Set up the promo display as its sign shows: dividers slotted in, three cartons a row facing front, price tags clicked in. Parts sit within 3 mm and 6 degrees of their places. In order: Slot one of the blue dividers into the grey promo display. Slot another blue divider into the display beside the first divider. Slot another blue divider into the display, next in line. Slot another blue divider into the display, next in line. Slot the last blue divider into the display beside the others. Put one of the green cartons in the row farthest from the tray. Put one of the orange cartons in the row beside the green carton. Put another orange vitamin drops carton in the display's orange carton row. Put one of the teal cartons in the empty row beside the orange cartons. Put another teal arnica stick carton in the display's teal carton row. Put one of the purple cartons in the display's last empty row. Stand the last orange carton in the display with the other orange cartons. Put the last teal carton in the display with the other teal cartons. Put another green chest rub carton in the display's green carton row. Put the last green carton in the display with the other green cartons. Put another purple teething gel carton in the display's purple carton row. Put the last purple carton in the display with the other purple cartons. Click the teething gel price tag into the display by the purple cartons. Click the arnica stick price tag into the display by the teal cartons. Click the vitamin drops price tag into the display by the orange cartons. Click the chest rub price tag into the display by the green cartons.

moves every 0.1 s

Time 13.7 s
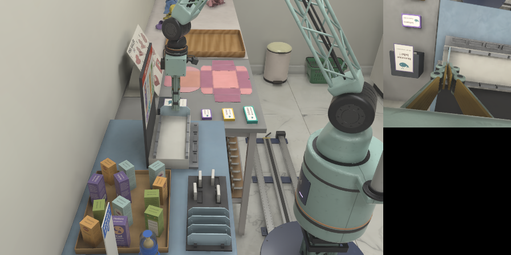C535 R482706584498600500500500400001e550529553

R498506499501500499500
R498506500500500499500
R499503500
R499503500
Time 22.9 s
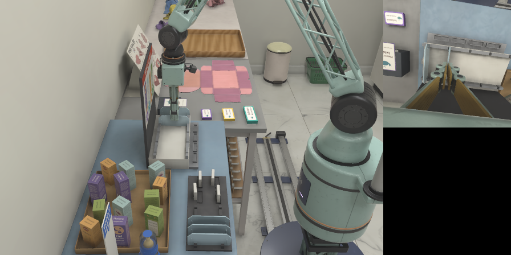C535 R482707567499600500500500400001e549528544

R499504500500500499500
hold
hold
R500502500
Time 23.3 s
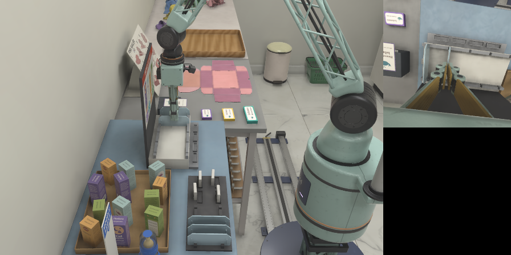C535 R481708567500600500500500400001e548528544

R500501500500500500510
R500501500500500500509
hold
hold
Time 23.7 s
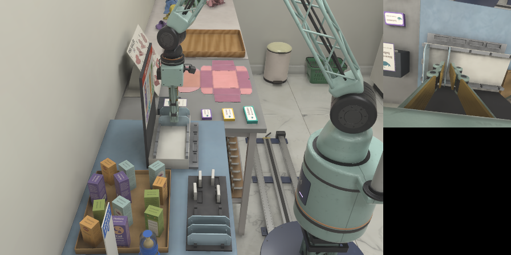C535 R482708567500600500500500400015e548528544

R499498500
R499490500
R500480500
R501468499
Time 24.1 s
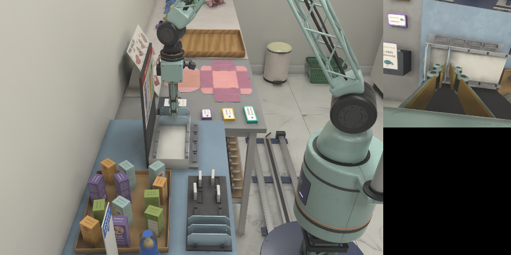C535 R482702567500600500500500400015e550527543

R501462495
R505466481500500500500
R509477464
R513489448
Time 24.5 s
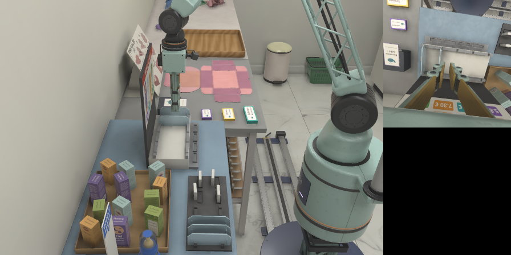C535 R484690557499600501500501400015e561519536

R515498439
R516505436
R517509436
R517510436
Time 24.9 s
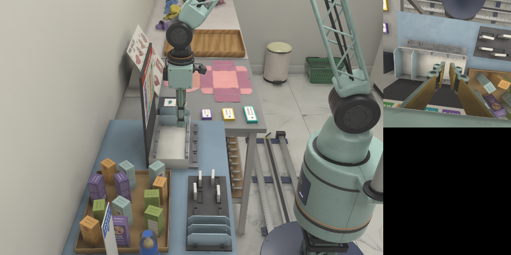C535 R491692530499600502500502400015e566516523

R517511436
R516511436
R516511436
R517511436
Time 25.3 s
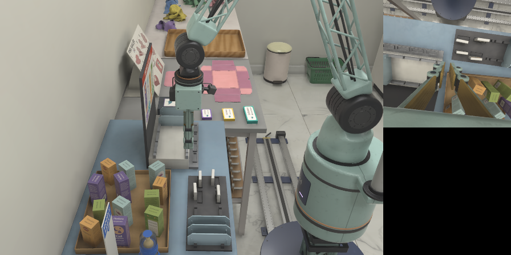C535 R499696503499600503500503400015e567515509

R517512436
R517512436
R517511436
R516511435
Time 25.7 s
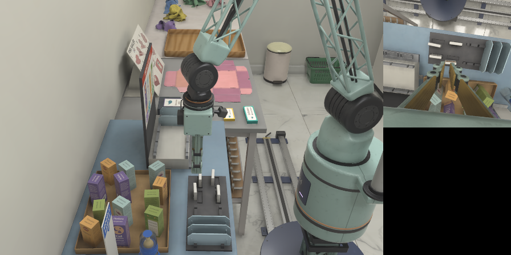C535 R506701477499600503500503400015e567516495

R516512436
R516512438
R516513442
R513513450
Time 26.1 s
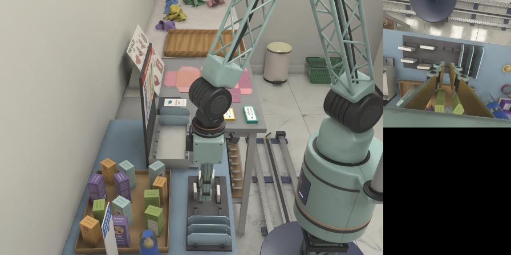C535 R513706452499600503500503400015e567519480

R510513461
R506512476
R503510488
R501506497
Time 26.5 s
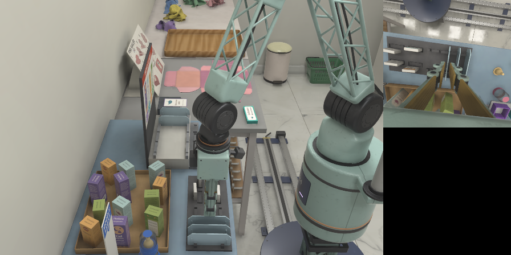C535 R515710443500600501500501400015e565522472

R500503499
hold
hold
R500509500
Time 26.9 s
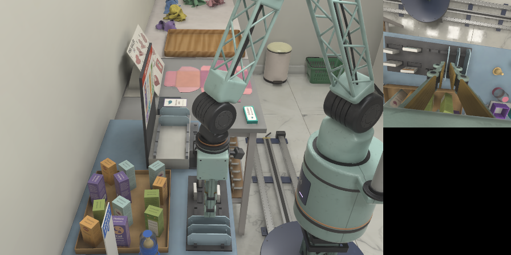C535 R515711443500600500500500400015e564522472

R501517500
R500520500
R500515500500500500485
R500509500
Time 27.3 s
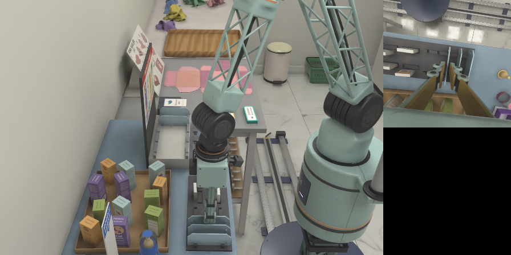C535 R515718443501600500500500400015e558526469

hold
R501500500
hold
R500500500
R500498500
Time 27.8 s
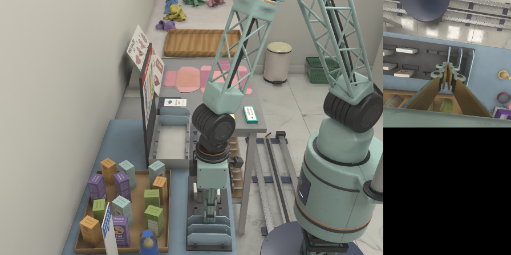C535 R515718443500600500500500400001e558527469

R500490500
R500479502
R497469510
R494465521500500500500
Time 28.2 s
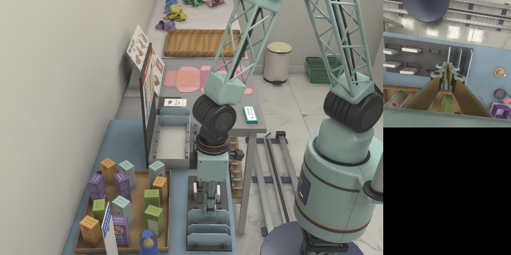C535 R515711444500600500500500400001e564522473

R488468539500500501500
R483475554
R481483564501500502500
R481488566502500502500
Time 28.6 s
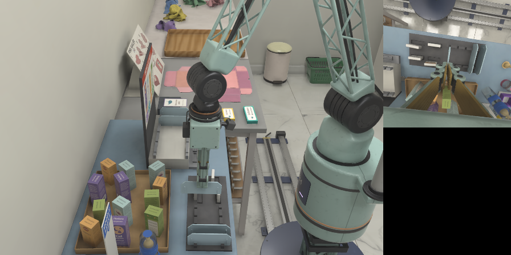C535 R508699465499600497500497400001e570516490

R481490567
R481492567504500502500
R481493568504500503500
R481493567
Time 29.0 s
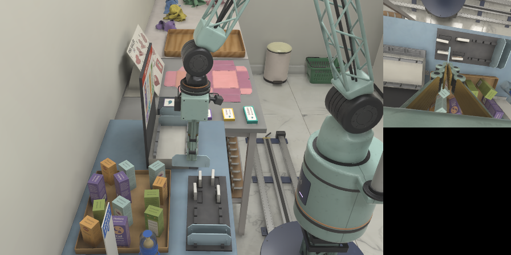C535 R500695492496600497501497400001e570514505

R481493567503501502500
R481493567503501502500
R481493568
R481495567504500503500
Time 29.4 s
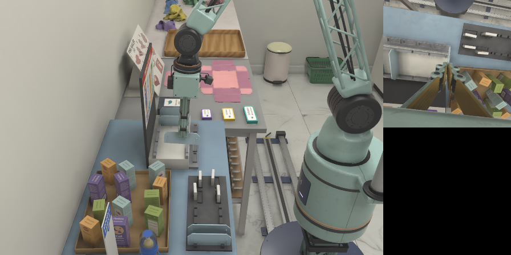C535 R491692520493600496501496400001e569514518

R481499566
R482504563504501503500
R485513552
R489519538
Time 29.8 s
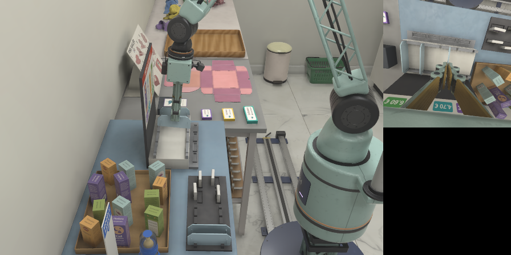C535 R484693545491600497500497400001e564517531

R494520521503500501500
R498516509
R500509501
hold
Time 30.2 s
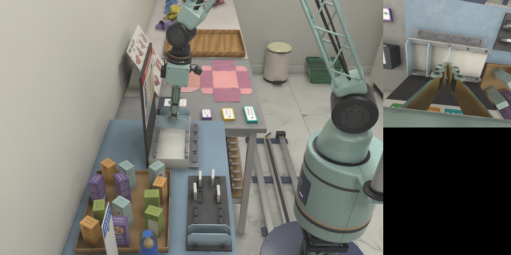C535 R482700551490599500500500400001e559520534

hold
R500500500
R500502500
R500508500
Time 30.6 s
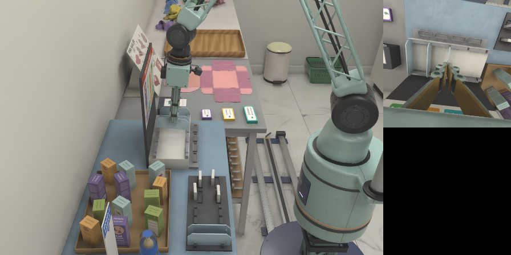C535 R482700551490599500500500400001e558520534

R500514500
R500514500
R501509500
R503504500
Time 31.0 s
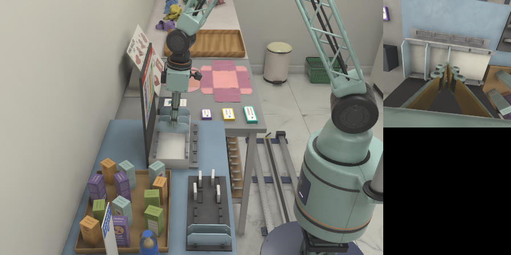C535 R482705551490599500500500400001e554523535

R504501500
R501501500500500496500
R498503500500500492500
R496506500500500492500
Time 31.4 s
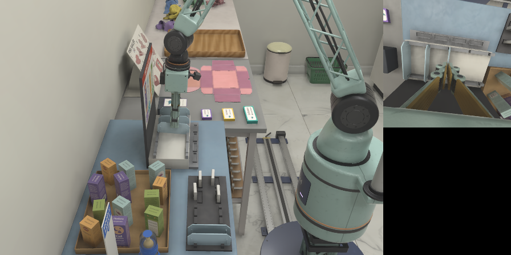C535 R482706551496600500500500400002e552524535

R497506500500500497500
R498506500500500499500
R498506500
hold
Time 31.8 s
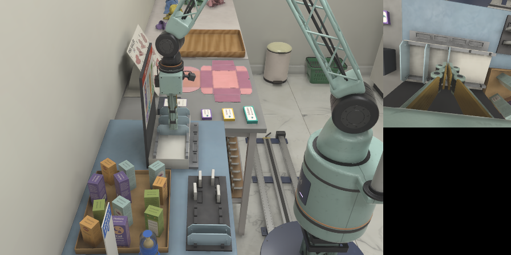C535 R482708551502600500500500400001e547527535

hold
R499502500
R499501500500500501510
R499501500500500501509
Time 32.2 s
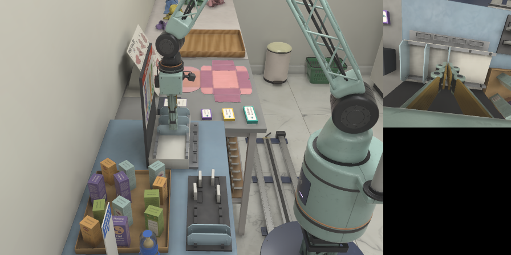C535 R481708551501600500500500400001e548527535

hold
hold
hold
hold
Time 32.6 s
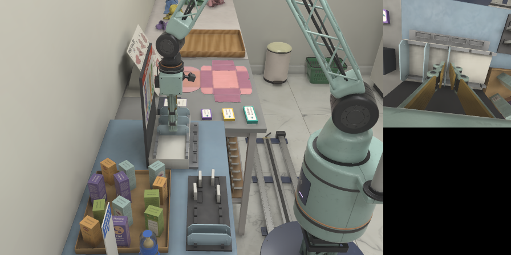C535 R481708550500600500500500400015e547527535

R500498500
R500489500
R500478500
R501467499
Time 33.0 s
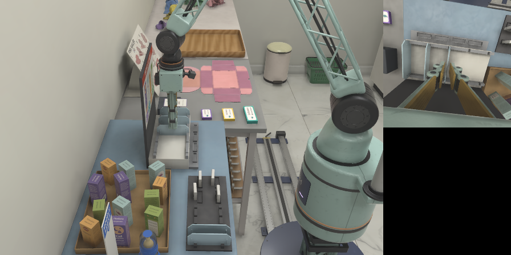C535 R481703550500600500500500400015e551524534

R502462494
R506467478
R511478460
R515493444
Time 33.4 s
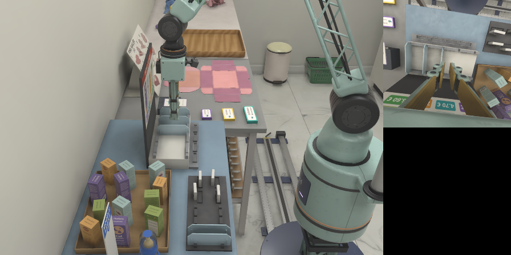C535 R484690542499600500500500400015e562518528

R517501436
R517508433
R518510433
R519512434
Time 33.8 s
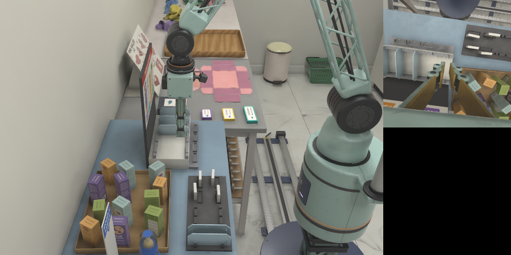C535 R492692515499600502500502400015e566515514

R519512434
R519512434
R518512433
R518513434
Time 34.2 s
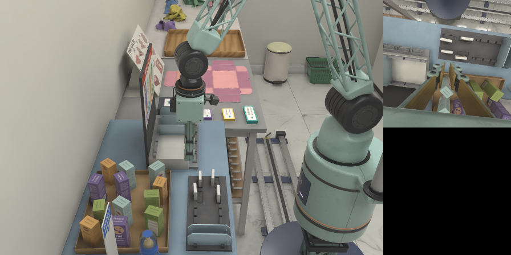C535 R500697487499600503500503400015e567515500

R518513434
R519513434
R519513433
R518513435
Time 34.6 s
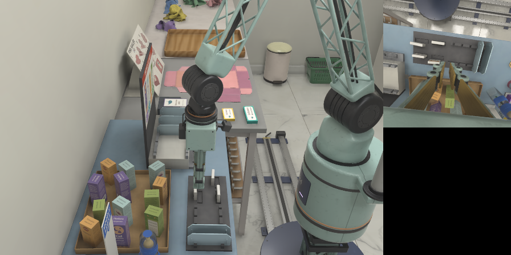C535 R508702460499600503500503400015e567518484

R517514438
R515514447
R512514458
R507513475
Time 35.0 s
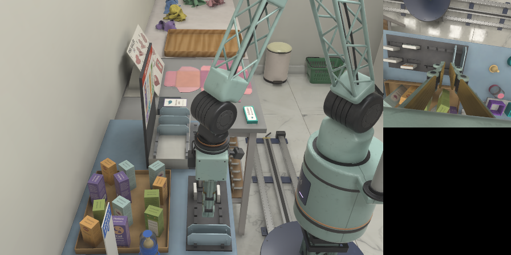C535 R514707438499600503500503400015e566522470

R504511487
R501507496
R501502499
hold
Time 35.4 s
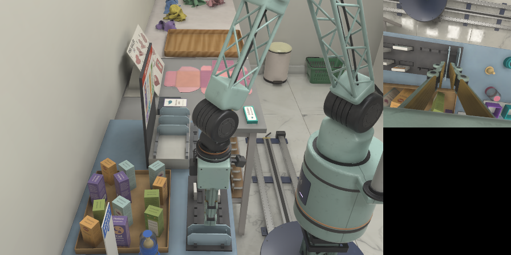C535 R515710435500600501500501400015e565523467

hold
R500509500
R500518500
R500521499
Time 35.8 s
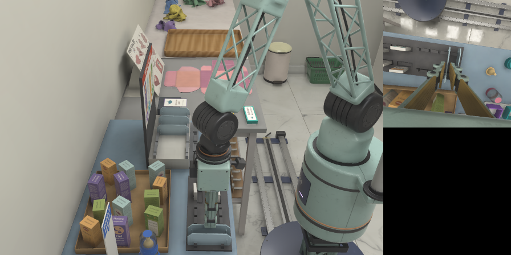C535 R515714435500600500500500400015e562525466

R500517500500500500485
R500509500
hold
hold
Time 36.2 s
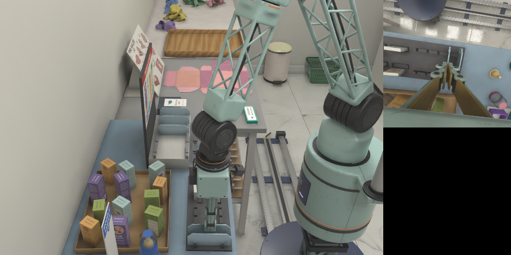C535 R515718435500600500500500400002e559528464

hold
hold
R500498500
R500491500
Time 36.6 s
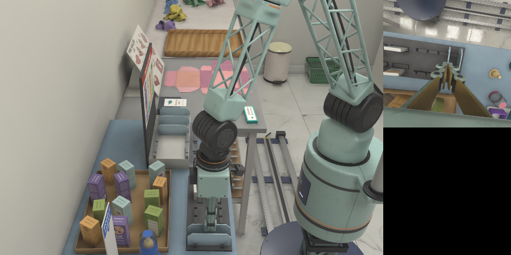C535 R515718435500600500500500400001e559528464

R500481501
R498470507
R495464517
R492467535500500500500
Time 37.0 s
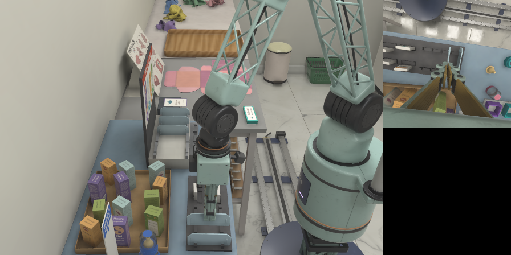C535 R514707438499600500500500400001e567521471

R489475551500500501500
R486483560501500502500
R486488563
R485492564503500502500
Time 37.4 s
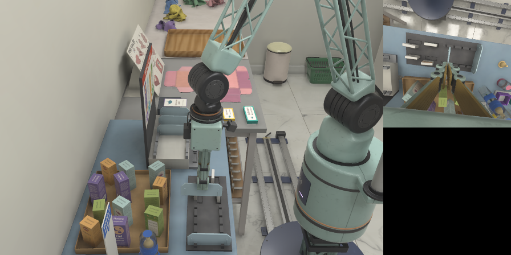C535 R509698461498600497501497400001e571515488

R484493564503500502500
R483493564503501502500
R482494564504501502500
R481495563504500503500
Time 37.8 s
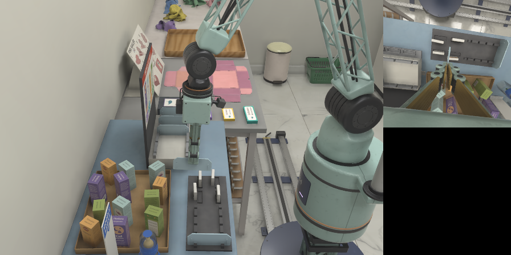C535 R501695487496600497500497400001e571513502

R480495563
R478496563503500502500
R476497561503500502500
R476500559503501503500
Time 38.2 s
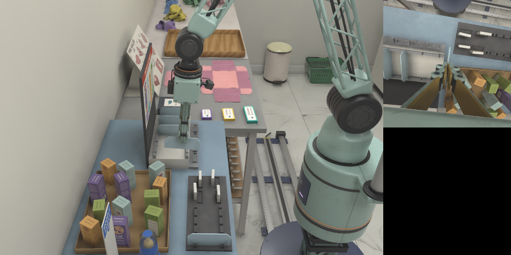C535 R492693513493600497501497400001e568514515

R476502556
R480509546504500502500
R485515533
R491516519503500502500
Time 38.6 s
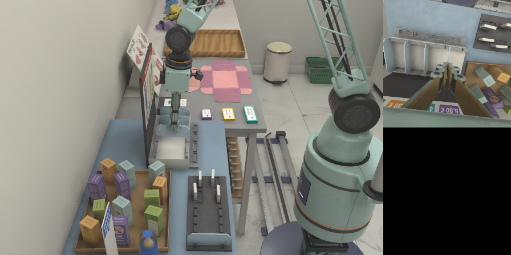C535 R483696532491600498501498400001e561518524

R496513508
R499508501
hold
hold
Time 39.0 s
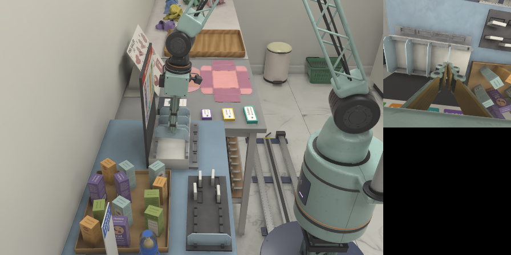C535 R482700534490599500500500400001e559519525

hold
R500508501
R500514501
R500515500
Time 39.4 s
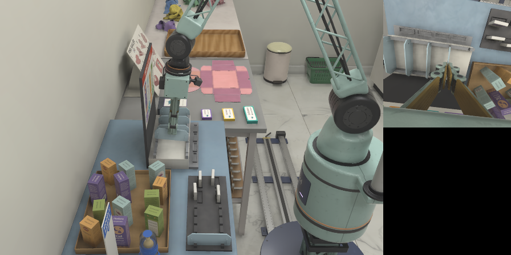C535 R482703534490599500500500400001e556521525

R502508500
R504504500
R505502500
R502502500500500496500
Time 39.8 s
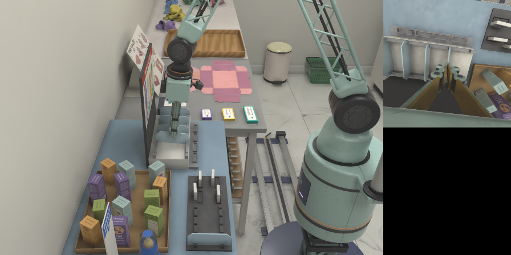C535 R483705534489599500501500400001e555521526

R498503500500500492500
R497505500500500491500
R497506500500500496500
R498506500500500500500
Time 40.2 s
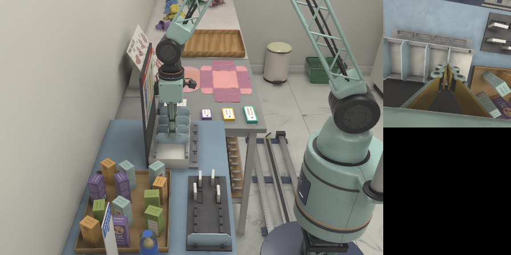C535 R482707534499600500500500400001e549525526

R498506500
R499504500500500499500
hold
hold
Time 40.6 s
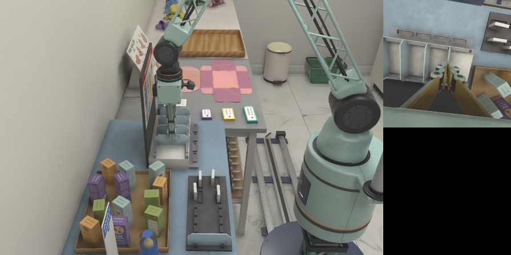C535 R481708534501600500500500400001e547526526

hold
R500501500
R500501500500500501510
R500501500500500501509
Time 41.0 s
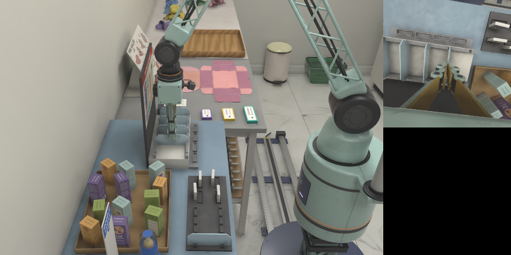C535 R481708534500600500500500400005e547526526

hold
hold
R500497500
R500489500
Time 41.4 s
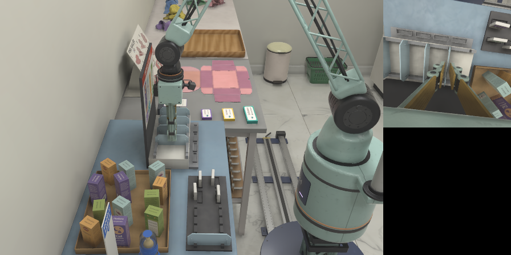C535 R481707534500600500500500400015e548526526

R500478499
R501467493
R502463484
R506471464
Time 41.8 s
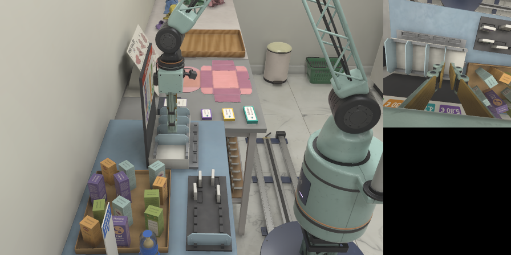C535 R482694530499600500500500400015e557520523

R508484445500500499500
R511497434
R513504432
R515509431
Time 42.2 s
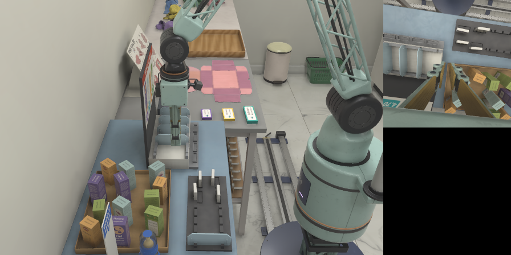C535 R488693503499600502500502400015e563517510

R517509431
R519510432
R521511433
R522512434
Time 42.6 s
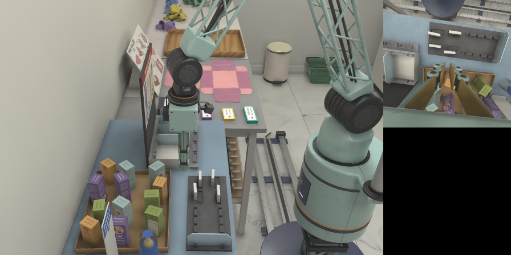C535 R496696475499600502500502400015e564517495

R524513434
R524514435
R525514435
R525514437
